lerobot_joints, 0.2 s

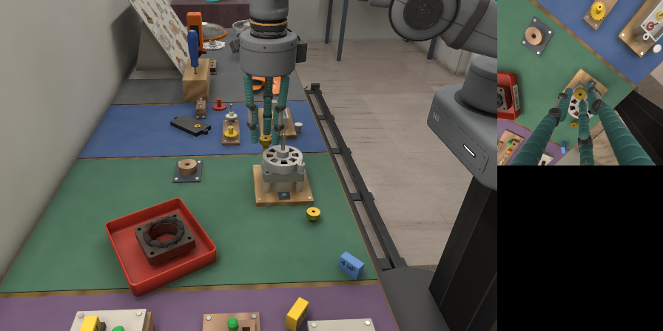R joints -102 121 65 24 -36 110 136, 508 -12 108, 0 0 -100, -18 -98 0, 32. Torso joints 698. Base. Camera 569 663 489, -3 -83 -56, -100 4 -1
{"j1.pos": -102.4, "j2.pos": 121.3, "j3.pos": 64.9, "j4.pos": 24.3, "j5.pos": -35.7, "j6.pos": 110.1, "j7.pos": 135.9, "grip.pos": 25, "t1.pos": 697.8, "forward.pos": 0.0, "left.pos": 0.0, "turn_left.pos": 0.0}

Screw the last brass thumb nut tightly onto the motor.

{"j1.pos": -99.4, "j2.pos": 118.5, "j3.pos": 60.0, "j4.pos": 27.4, "j5.pos": -37.0, "j6.pos": 112.8, "j7.pos": 128.9, "grip.pos": 28, "t1.pos": 697.9, "forward.pos": 0.0, "left.pos": 0.0, "turn_left.pos": 0.0}
